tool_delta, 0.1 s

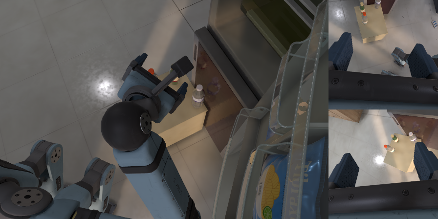R -43 439 244, 25 56 79, 79 36 -50, 94. L -569 368 525, 76 65 0, 7 -8 -99, 94. Camera 1732, -7 93 36, 100 8 0

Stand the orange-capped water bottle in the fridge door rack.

R479493547503502496500 L500500499
